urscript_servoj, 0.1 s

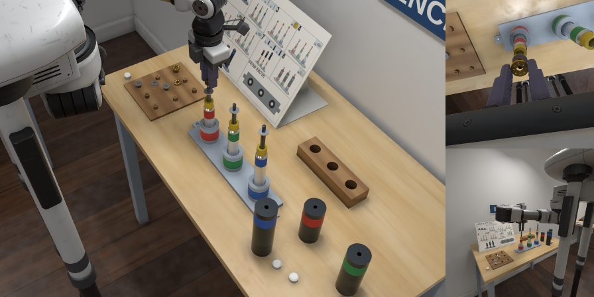R joints -74 92 82 134 83 94 121, 580 43 221, 0 0 -100, -2 -100 0, 23. Torso joints 665. Base. Camera 67 -784 1074, 37 55 -75, 83 -55 0
servoj([-1.2975, 1.6144, 1.4337, 2.3378, 1.4417, 1.6391, 2.1090])
rq_move(202)
set_torso([0.665])
set_base([0.000, 0.000, 0.0000])

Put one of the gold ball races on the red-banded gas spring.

servoj([-1.3035, 1.6091, 1.4448, 2.3478, 1.4524, 1.6339, 2.1064])
rq_move(254)
set_base([0.000, 0.000, 0.0001])
